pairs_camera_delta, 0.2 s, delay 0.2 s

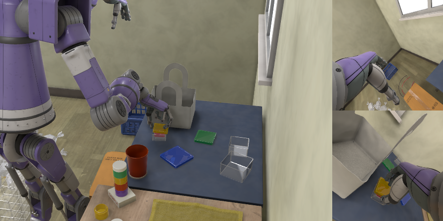R -24 59 1623, 7 93 37, 99 -2 -13, 42, tips 14 15 124, 24 77 126, 6 67 124, -10 44 55. L -196 -383 1763, 1 85 53, -46 47 -75, 96, tips 15 12 123, 21 -106 124, 4 -106 125, -13 -107 122. Camera 958, 0 -85 -53

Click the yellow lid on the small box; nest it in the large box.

R: position x=+0 y=+2 z=+0 rotation rx=-0.1 ry=+0.1 rz=-0.2 grip=-16 thumb thumb_x=+3 thumb_y=+9 thumb_z=+0 index index_x=-1 index_y=-10 index_z=-1 middle middle_x=+0 middle_y=+1 middle_z=+1 ring ring_x=+0 ring_y=-1 ring_z=+0 | L: position x=+0 y=+1 z=+1 rotation rx=-0.1 ry=-0.1 rz=+0.1
